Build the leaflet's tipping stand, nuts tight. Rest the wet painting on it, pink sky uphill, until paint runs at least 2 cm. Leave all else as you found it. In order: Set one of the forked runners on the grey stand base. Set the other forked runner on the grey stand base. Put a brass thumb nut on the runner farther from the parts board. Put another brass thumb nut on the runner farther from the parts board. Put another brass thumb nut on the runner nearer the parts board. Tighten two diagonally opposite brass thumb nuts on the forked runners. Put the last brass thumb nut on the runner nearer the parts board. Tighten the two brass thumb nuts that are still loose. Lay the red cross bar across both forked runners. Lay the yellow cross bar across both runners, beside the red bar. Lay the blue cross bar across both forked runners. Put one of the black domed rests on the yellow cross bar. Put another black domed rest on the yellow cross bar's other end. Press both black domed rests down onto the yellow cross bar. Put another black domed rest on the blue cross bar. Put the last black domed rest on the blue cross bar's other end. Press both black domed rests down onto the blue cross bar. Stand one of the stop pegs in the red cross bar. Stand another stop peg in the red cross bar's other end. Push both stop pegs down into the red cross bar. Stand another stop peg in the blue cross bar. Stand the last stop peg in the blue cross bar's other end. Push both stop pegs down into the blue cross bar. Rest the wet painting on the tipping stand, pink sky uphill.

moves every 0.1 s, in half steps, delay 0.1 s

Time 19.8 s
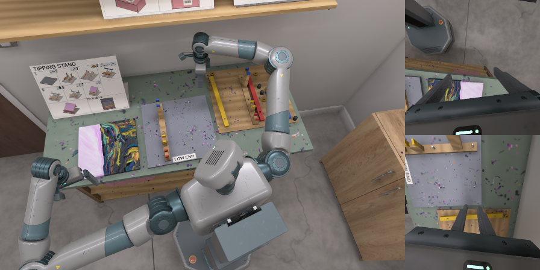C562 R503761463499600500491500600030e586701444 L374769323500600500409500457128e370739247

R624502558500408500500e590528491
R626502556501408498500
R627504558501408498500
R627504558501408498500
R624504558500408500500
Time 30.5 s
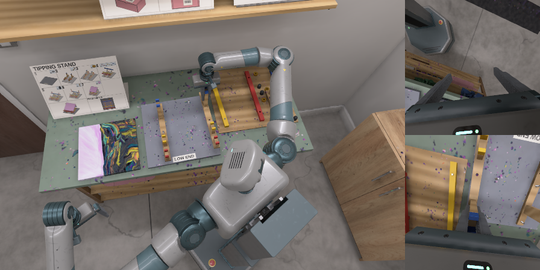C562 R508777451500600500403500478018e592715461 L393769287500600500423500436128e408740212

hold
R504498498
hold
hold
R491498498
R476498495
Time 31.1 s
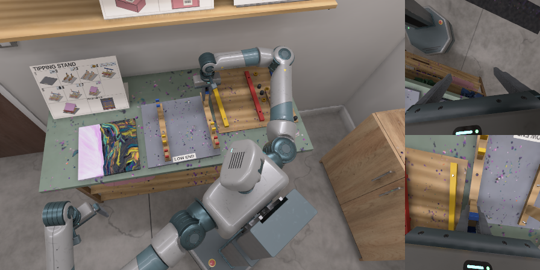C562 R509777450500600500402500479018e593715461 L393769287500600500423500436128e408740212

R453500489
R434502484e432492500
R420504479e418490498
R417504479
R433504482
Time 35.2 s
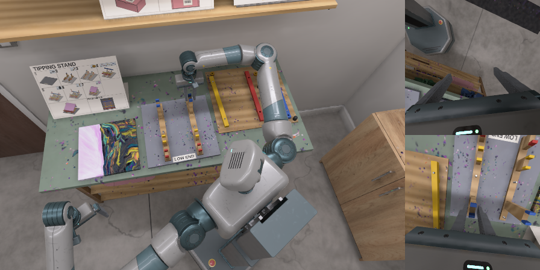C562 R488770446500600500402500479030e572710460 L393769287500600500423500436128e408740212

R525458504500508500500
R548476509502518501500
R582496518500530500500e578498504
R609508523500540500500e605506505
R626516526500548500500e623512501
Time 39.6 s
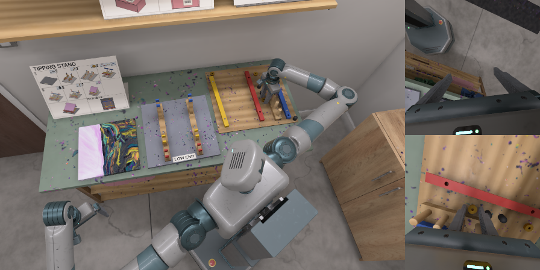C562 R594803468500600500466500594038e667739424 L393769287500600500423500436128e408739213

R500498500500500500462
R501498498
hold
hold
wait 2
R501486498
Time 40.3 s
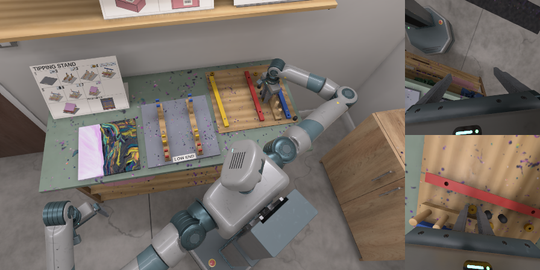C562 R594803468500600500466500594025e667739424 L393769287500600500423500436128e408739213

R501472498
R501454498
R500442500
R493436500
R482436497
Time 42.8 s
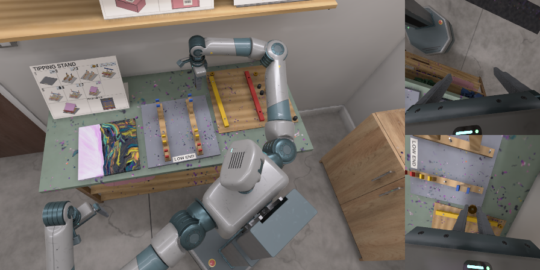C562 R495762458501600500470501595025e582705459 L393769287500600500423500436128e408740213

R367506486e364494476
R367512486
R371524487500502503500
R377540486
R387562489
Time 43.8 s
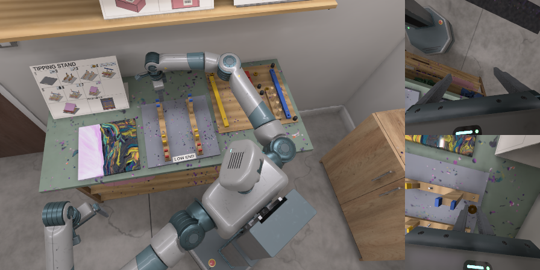C562 R447783453501600500471500596025e533714449 L393769287500600500423500436128e408739212

R500530500
R503514500
hold
hold
hold
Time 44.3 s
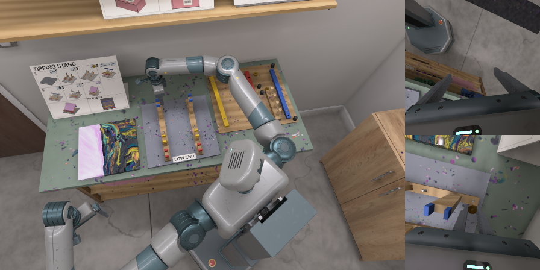C562 R447789454500600500471500596025e532719449 L393769287500600500423500436128e408739212

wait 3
R506496499
hold
R504496501500502500500
R504498501
hold
hold
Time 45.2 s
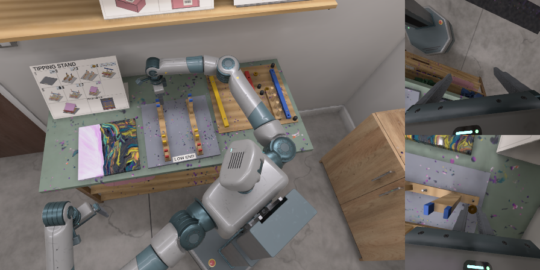C562 R447789454500600500472500596025e533719449 L393769287500600500423500436128e408739212

R495504496
R486510495
R480516493
R480520493
R486520495
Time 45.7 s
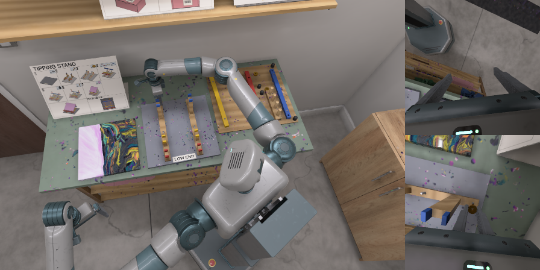C562 R445791453500600500472500596025e530720448 L393769287500600500423500436128e408739212

R495518496
R501510498
R506504499
R504500501
R502500501
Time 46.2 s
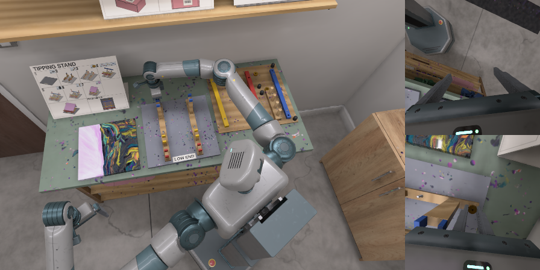C562 R443794453500600500472500596025e529722447 L393769287500600500423500436128e408739212

hold
R501500498
R502500497
hold
R504504498
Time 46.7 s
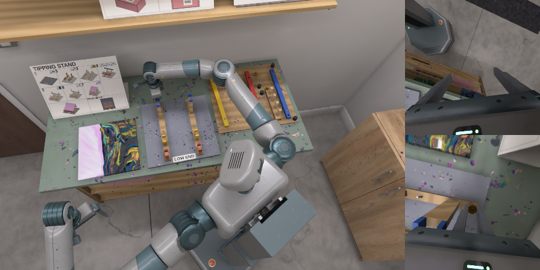C562 R443795452500600500472500596025e528722447 L393769287500600500423500436128e408739212

R504508501
R504510501
R503510500
R503506500
hold
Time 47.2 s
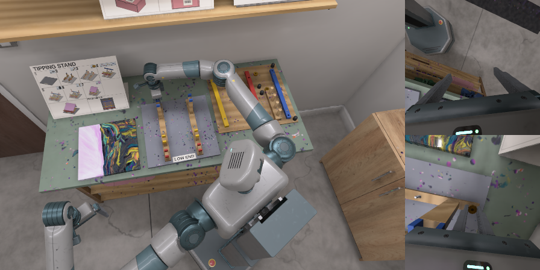C562 R443797453500600500472500596025e528723448 L393769287500600500423500436128e408739212

hold
R503502500500500500513
hold
hold
hold
R503490500
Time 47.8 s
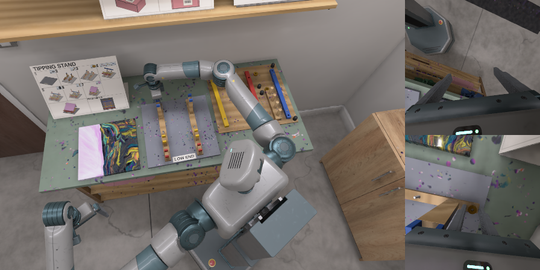C562 R443797453500600500472500596038e528724448 L393769287500600500423500436128e408739212

R503478500
R508470503500498500500
R519468512500494500500
R538474529500486500500
R564480552500476500500e555488527
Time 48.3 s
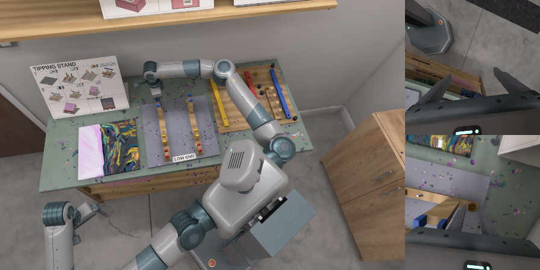C562 R444793453500600500471500596038e529722448 L393769287500600500423500436128e408739212

R585488570500468500500e573494536
R601492582500462500500e588498540
R607494587500458500500e594504539
R610496590500458500500e593508536
R610498590500458500500e592506531
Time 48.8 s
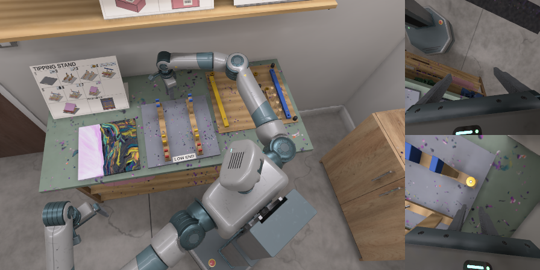C562 R461791468500600500449500586038e546720455 L393769287500600500423500436128e408740213

R610502590500458500500
R610502590500458500500
R610502590500458500500
R610504590500458500500
R610506590500458500500
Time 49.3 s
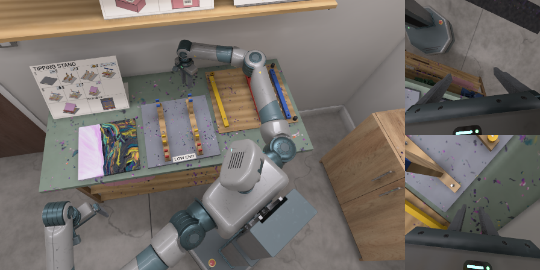C562 R484791487499600500425500566038e566722461 L393769287500600500423500436128e408740212

R610506590501458498500
R610508590501456498500
R607510587501458498500
R601512582500460500500
R583512569500468500500
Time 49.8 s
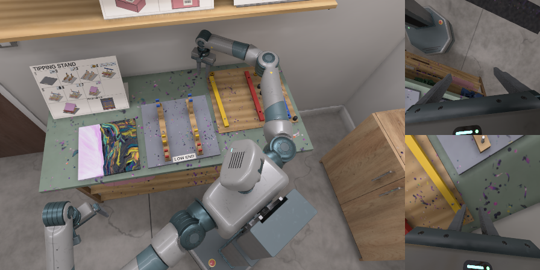C562 R507793506500600500408500540038e581725463 L393769287500600500423500436128e408740212

R561512549500476500500
R538510529501486498500
hold
hold
hold
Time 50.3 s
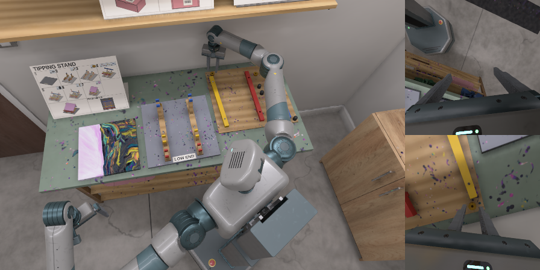C562 R519796516500600500403500524038e586728463 L393769287500600500423500436128e408740212

hold
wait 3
R500498497
hold
hold
hold
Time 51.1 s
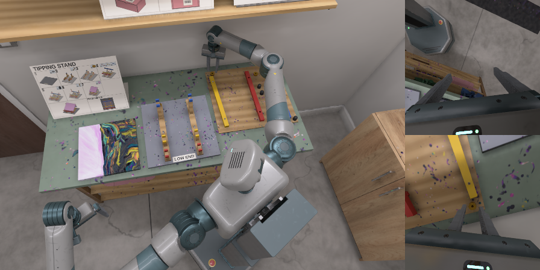C562 R519796516500600500403500524038e586728463 L393769287500600500423500436128e408740212

R503506500e496498499
R503514500
R504526498
R504534498
R504534498
R503526500
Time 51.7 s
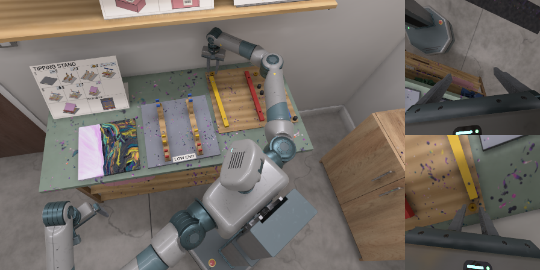C562 R519799516500600500403500524038e586729463 L393769287500600500423500436128e408740212

R501514498
R501506498
hold
hold
R503498500502500501462
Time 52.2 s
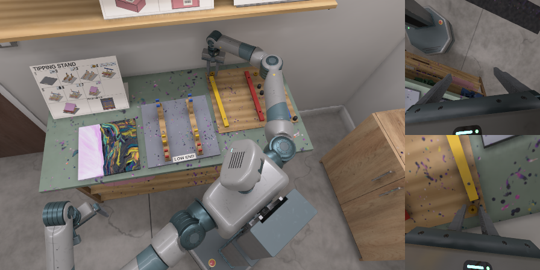C562 R519803516500600500403500524038e586730464 L393769287500600500423500436128e408740212

hold
hold
hold
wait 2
R501486498
R501472498
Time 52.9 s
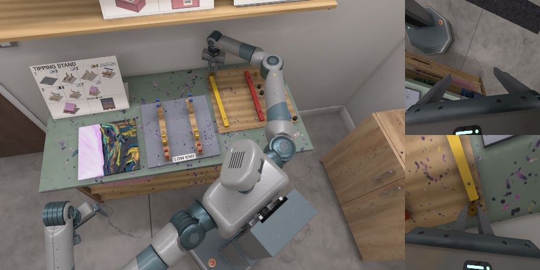C562 R519803516500600501403500524025e587730464 L393769287500600500423500436128e408740212

R501454498
R501442498
R499430494
R492424484
R478418463
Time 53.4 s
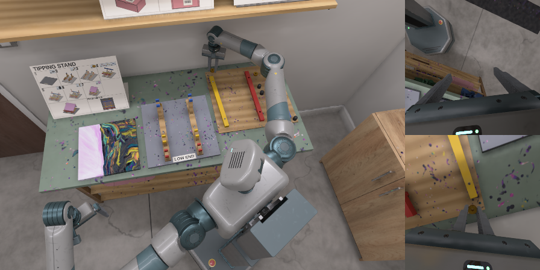C562 R519794516500600501403500524025e587726463 L393769287500600500423500436128e408740212

R462416438
R448418417
R442426405e480456493
R438434397497500500500
R436442396
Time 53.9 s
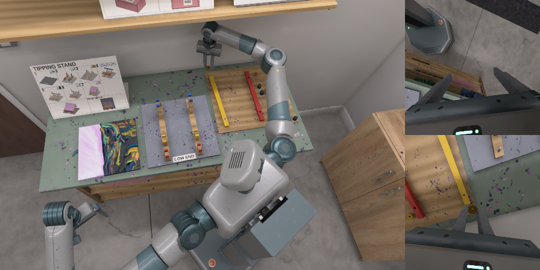C562 R511777503500600501403500524025e586718462 L393769287500600500423500436128e408740212

R435450392
R433456390
R431464389
R430466388e446470489
R431472386
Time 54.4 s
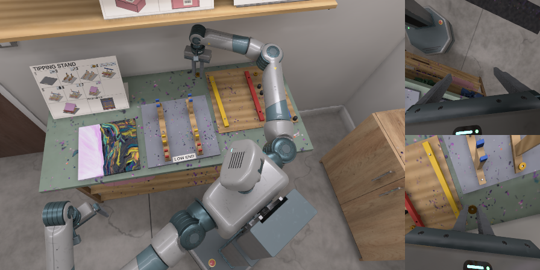C562 R496767481500600501403500524025e578711460 L393769287500600500423500436128e408740212

R431478386
R431484386
R429488385
R429492385e421480477
R429496385e420480473
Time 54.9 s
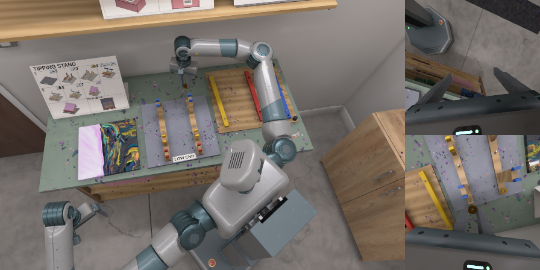C562 R480763456500600501403500524025e565706457 L393769287500600500423500436128e408740212

R431504386
R431512386
R433524388
R436540393
R443562403
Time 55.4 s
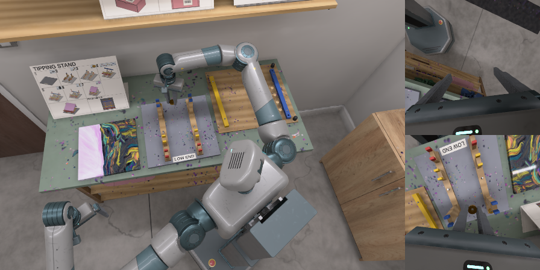C562 R464764432500600500403500524025e547703451 L393769287500600500423500436128e408740213

R451582417
R464596439e444542485
R478598460e458550493
R490580480e476542499
R497556490
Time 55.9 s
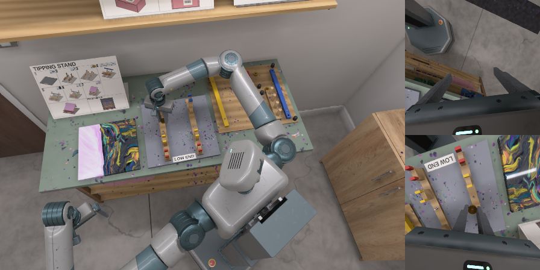C562 R454782416500600500403500524025e533710447 L393769287500600500423500436128e408739213

R501530498
R503512500
hold
hold
hold
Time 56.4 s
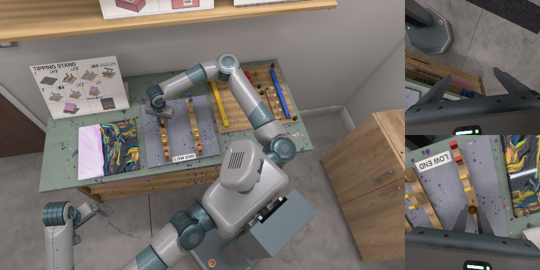C562 R453789415500600500403500524025e532714448 L393769287500600500423500436128e408739213

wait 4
R502502491
R501508483
R499516479
R499520479
R498520486
R500516493
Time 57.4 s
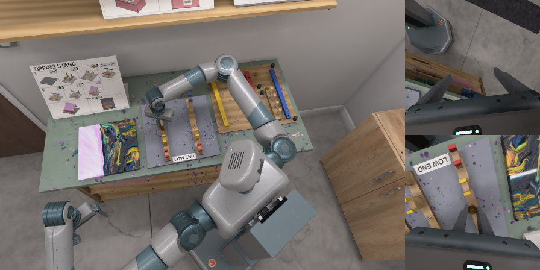C562 R452792412500600500403500524025e530715447 L393769287500600500423500436128e408739213

R502510497
R504504501
R503502500
hold
R501500498
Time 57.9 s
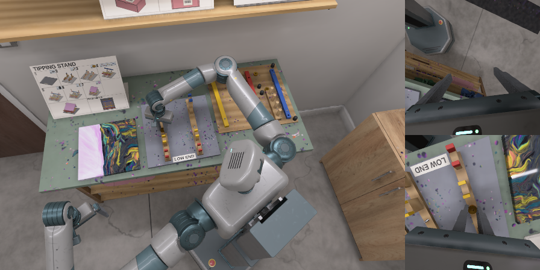C562 R452794411500600500403500524025e529717447 L393769287500600500423500436128e408739213

R502500497
R504500498
R506500499
R504504501
R503508500
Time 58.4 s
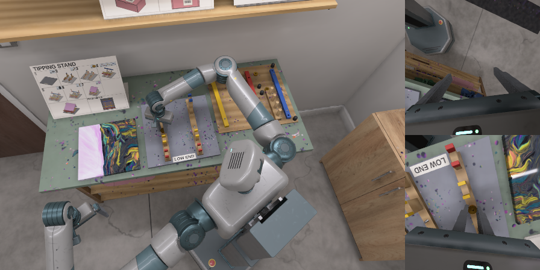C562 R452795411500600500403500524025e529717447 L393769287500600500423500436128e408739213

R503512500
R503512500
hold
hold
hold
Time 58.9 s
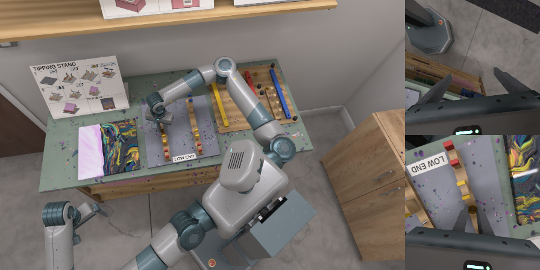C562 R452797411500600500403500524025e529718447 L393769287500600500423500436128e408739213

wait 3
L503498500
L503500500501500498500
L502500501
L500502500503500500500
L500502500503500500500
L500502500504500498500e503514500
L499504502504500498500e500516500
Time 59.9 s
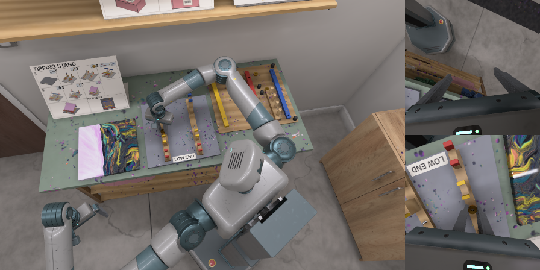C562 R452797411500600500403500524025e529718447 L392770287501600501423501436128e408740212

L500504503505498496500e501516498
L500506503505500496500e500514503
L499506504505500496500e501516498
L498506506507500498500e500516503
L498508506507500498500e500520503
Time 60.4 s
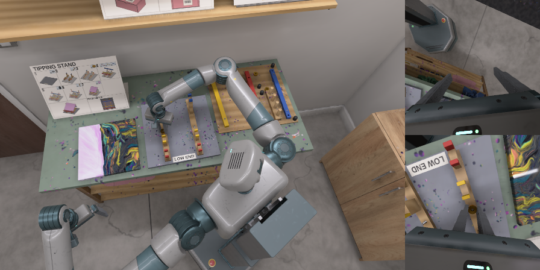C562 R452797411500600500403500524025e529719447 L392772288504600505423506436128e408744212

L498508509507500498500e499520504
L500510510506502495500e498520506
L499510512506502495500e497520508
L499510514508502496500e498522506
L497512518508502496500e497524508
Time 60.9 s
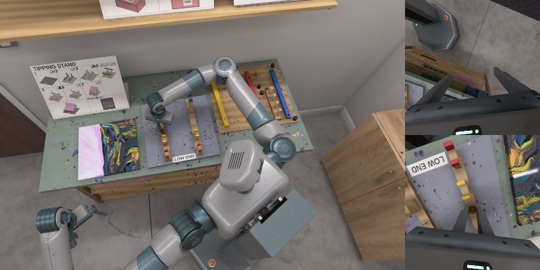C562 R452797411500600500403500524025e529718447 L391774290507599510423511437128e408748213

L497512520509504495500e495526509
L497512523509504495500e492526517
L499512527511504496500e493526515
L500510530511506496500e492526517
L500512533511506496500e490528523
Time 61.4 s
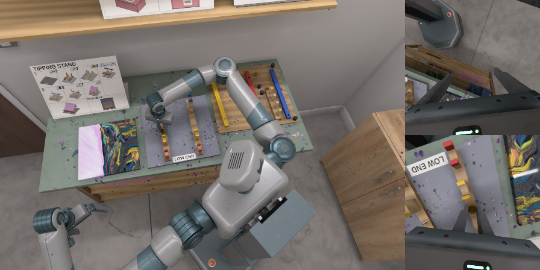C562 R452797411500600500403500524025e529719447 L389777294511598516422519440128e407754215

L499510534511508496500e488528526
L500510540511508496500e486526527
L500508543511510496500e484522531
L500508546510510497500e482524537
L502506550510510497500e480524543
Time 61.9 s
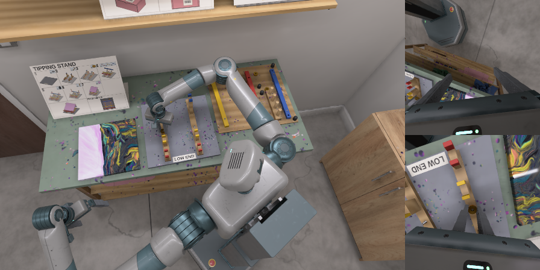C562 R452797411500600500403500524025e529719447 L389780302516596522420526446128e405760220

L503504552510512497500e479520544
L503500555510512497500e477516546
L502498557510512497500e477514546
L503496558508512499500e476510547
L505496559506512499500e475510552
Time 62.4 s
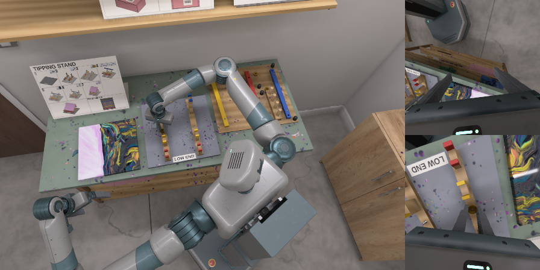C562 R452797411500600500403500524025e529718447 L388781313520594527416531455128e401764229

L506496558504514501500e475502552
L506494558503512500500e475498552
L506494555503512500500e475492552
L507494553500510500500e475488552
L508492552499510502500e477486550
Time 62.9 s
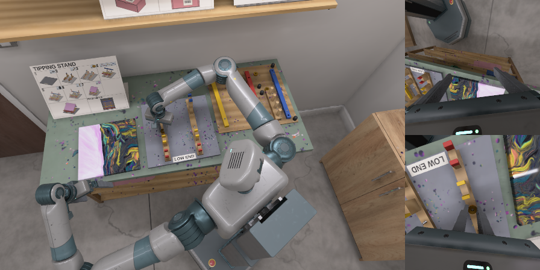C562 R452797411500600500403500524025e529718447 L389781326524593527413533464128e395764240

L509492550498510503500e478484549
L508490549496510502500e478478549
L507488546496510502500e478472549
L506486545495510504500e479468547
L504484541495508506500e481466548
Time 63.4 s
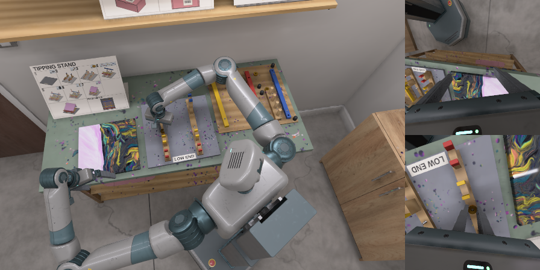C562 R452797411500600500403500524025e529718447 L390779337525594523410531470128e390759250

L504482538495508506500e483466545
L503482535494506508500e484464543
L502482534494506508500e485462542
L500480530494506508500e488460536
L499480527494506508500e489456534
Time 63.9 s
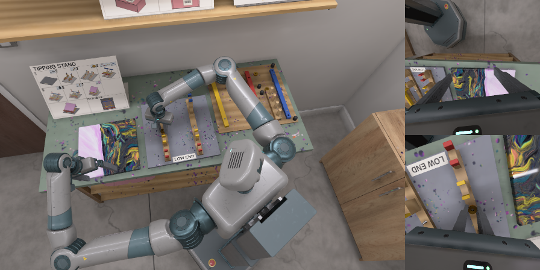C562 R452797411500600500403500524025e529718447 L390777345522596517407526474128e387751259

L499478524494504508500e490456535
L497478523493504510500e492458534
L495478519493502510500e493456532
L495478516493502510500e495456524
L492478514493502510500e495458524
